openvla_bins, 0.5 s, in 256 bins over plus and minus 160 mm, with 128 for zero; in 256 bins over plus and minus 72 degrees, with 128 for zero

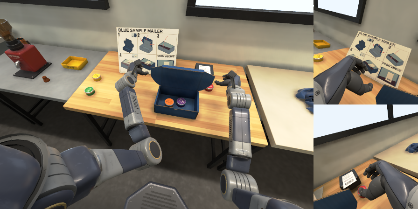R 351 -136 705, -31 -28 91, 87 -48 14, 40, tips 15 19 124, 21 74 125, 4 74 125, -12 75 121, -27 77 109. L -75 -205 762, 60 -13 79, 61 71 -35, 40, tips 15 -20 125, 21 -74 126, 4 -74 125, -13 -75 121, -28 -77 109. Base. Camera 1429, 0 -62 -79

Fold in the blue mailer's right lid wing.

114 126 130 128 128 128 107 128 128 128 128 128 128 128 128 128 128 128 128 128 128 128 144 130 126 128 128 128 105 128 128 128 128 128 128 128 128 128 128 128 128 128 128 128 128 128 128
